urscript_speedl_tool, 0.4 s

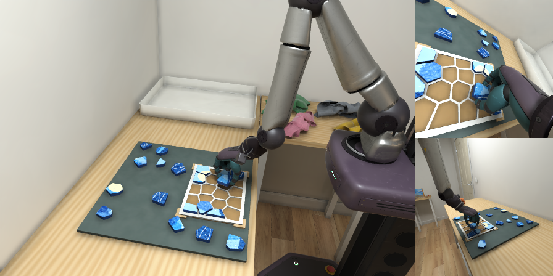R 92 611 737, -2 100 1, -79 -2 61, 23, tips 15 20 124, 15 72 125, 6 44 67, -10 41 60, -21 41 54. Base. Camera 659, 3 53 85, 100 -5 0

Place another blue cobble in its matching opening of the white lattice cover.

speedl(in_tool([-0.001, 0.001, 0.009, 0.00, 0.00, 0.02]), a=5)
rq_move(233)
set_thumb([0.000, 0.000, 0.000])
set_index([0.000, 0.000, 0.000])
set_middle([0.000, 0.000, 0.000])
set_ring([0.000, 0.000, 0.000])
set_little([0.000, 0.000, 0.000])
set_base([0.000, 0.000, 0.000])
